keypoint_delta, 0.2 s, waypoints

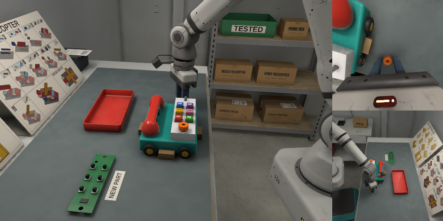R 61 436 829, 0 100 -1, -34 1 94, 33. Camera 464, 1 49 87, 100 -2 0

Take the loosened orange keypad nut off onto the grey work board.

R500500500501499496498499504
